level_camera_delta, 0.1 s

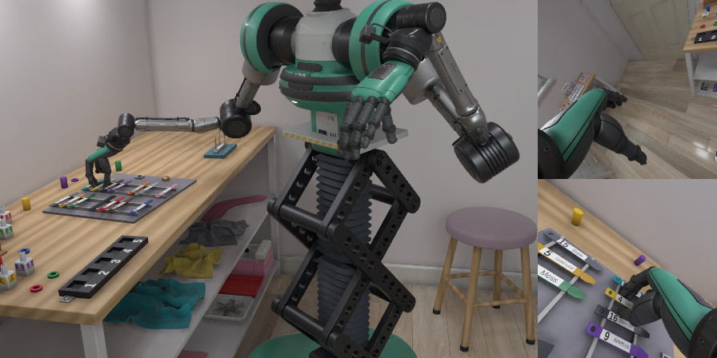R -552 550 1691, -3 100 2, -94 -4 34, 18, tips 15 30 125, 24 63 126, 6 63 125, -10 40 66, -21 39 59. L 158 243 916, 0 100 0, 79 0 62, 96, tips 15 12 123, 21 -106 124, 4 -106 125, -13 -107 122, -28 -104 102. Base. Camera 576, -1 31 95, 100 4 0

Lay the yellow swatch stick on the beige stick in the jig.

R500501500500499500496t500504500i500496500m500498501r500500500l500500500 L500500500 B500500500
